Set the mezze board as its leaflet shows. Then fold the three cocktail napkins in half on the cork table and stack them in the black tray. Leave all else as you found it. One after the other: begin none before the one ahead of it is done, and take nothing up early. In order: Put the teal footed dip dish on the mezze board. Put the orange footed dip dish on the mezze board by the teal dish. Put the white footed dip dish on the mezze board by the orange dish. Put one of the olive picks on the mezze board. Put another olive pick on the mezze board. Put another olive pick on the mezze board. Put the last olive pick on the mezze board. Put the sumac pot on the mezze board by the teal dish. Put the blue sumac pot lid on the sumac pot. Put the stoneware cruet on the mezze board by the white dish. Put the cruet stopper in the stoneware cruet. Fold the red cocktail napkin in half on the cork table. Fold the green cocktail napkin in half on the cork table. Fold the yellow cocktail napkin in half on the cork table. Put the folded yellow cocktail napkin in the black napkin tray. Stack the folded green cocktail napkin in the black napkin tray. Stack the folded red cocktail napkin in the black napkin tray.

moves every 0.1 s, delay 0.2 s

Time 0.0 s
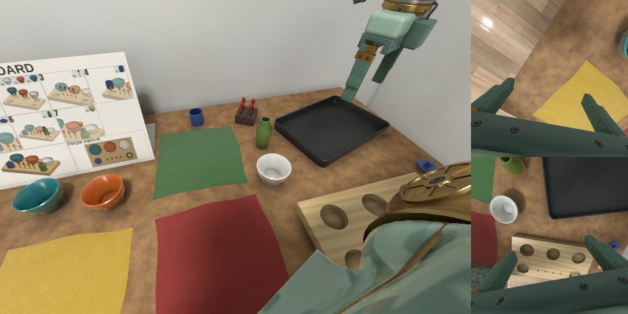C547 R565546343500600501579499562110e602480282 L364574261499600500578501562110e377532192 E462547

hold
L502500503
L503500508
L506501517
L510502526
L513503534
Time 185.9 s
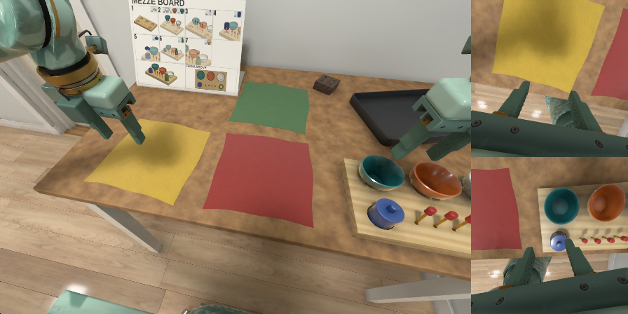C551 R576560304500600509600500497050e628528254 L443569322502600508598500480063e379533289 E511551

E492501
E473501
E455500
E452500
hold
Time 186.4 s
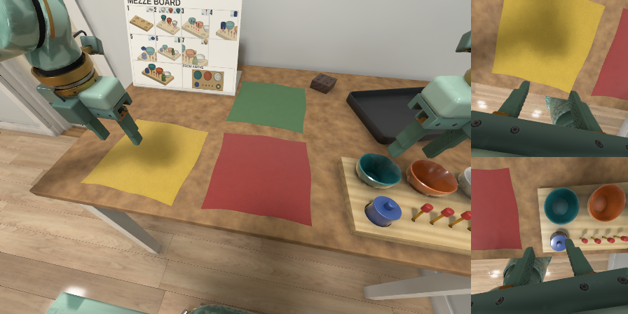C551 R575560305500600509600500498050e628528256 L442569321502600508598500481063e378533288 E511552

hold
hold
hold
hold
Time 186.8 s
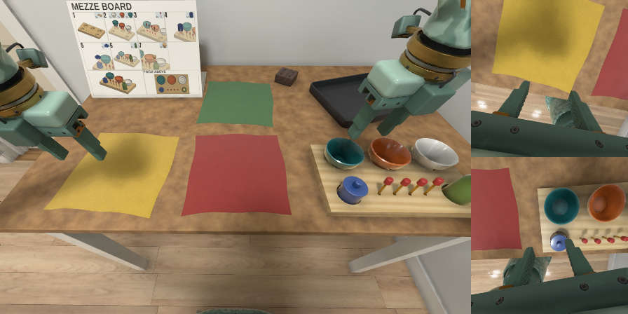C551 R561560317498600509599500516050e622528278 L427569309500600509600500499063e370533265 E500552

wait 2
R497501503500500500480 L504500503500500500495
R493502508500501500500 L508502509
R487505516499502500500 L515504517499500500495
R482507522498503500500 L521506523
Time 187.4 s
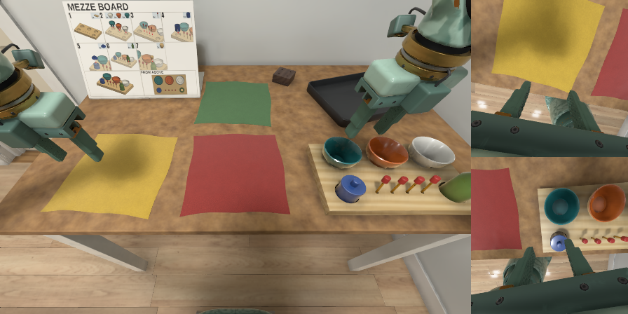C551 R560561318498600509599500516035e621528280 L427569309500600509600500500058e370533265 E500552

R478509527498503500500 L526507528498500500495
R476510530499504500500 L528507532
R475511531499504500500 L530508533499500500495
R474510531499504500500 L530508533499499500500
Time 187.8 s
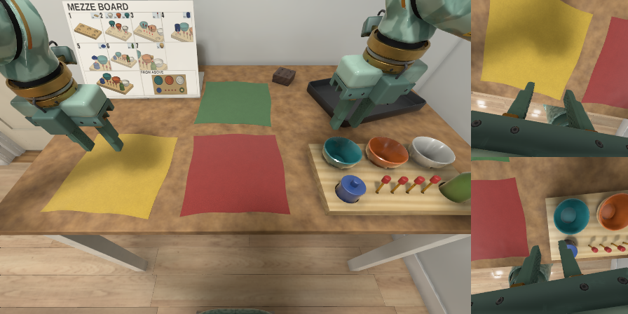C551 R553563326499600506599501513030e613529288 L435571318500600506600500500048e377534276 E500552

R474509531499504500500e466508522 L530508533499499500495
R474510531499504500500e464509521 L530507533499500499500
R474512530498504500500e463509518 L530507533499500499495
R475514529499504500500 L530508533499500500500
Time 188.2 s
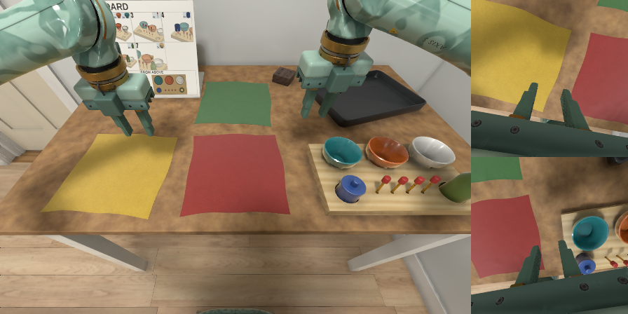C551 R543568340499600503600500507030e600531297 L448575333499600503600501501038e390535290 E500552

R477519526500503500500 L530509532499500500497
R479526523500502500500 L530511531e541511519
R482532518 L527518528500500499500
R485536512 L524527523
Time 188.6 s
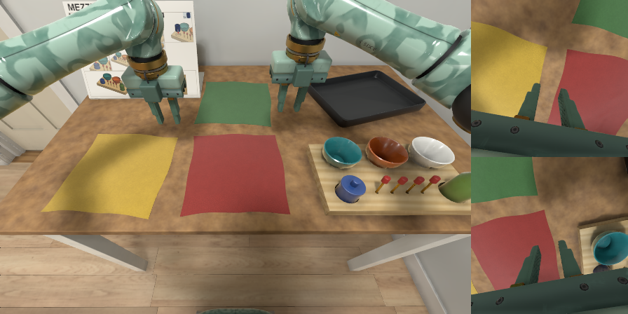C551 R532574352500600500600500501030e584535304 L460579347499600500600501500030e407538300 E500552

R489535508 L519531516
R491531506 L514531510
R494523504 L509525505
R496515502 L505516503
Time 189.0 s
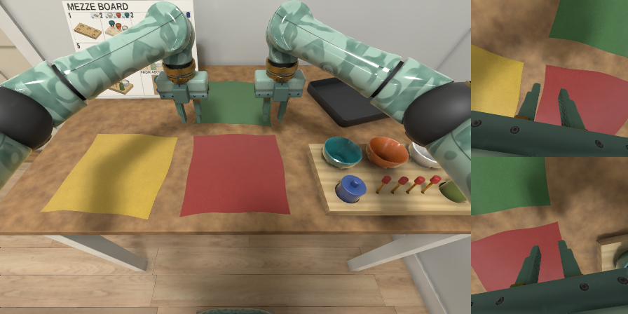C551 R526589358500600499600500500030e575544306 L470589356500600499600500500030e421544305 E500552

R498507500 L502507501
hold
hold
R500499500
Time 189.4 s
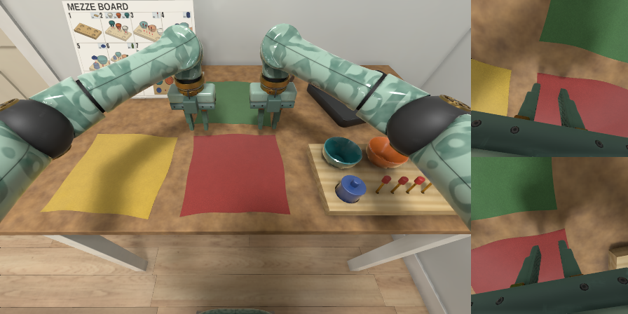C551 R524596359500600500600500500030e572548306 L473597358500600500600500500030e424549305 E500552

hold
L500500500
R501503499 L500503500
R502507499 L501507500
R504514500 L501513500500499500500
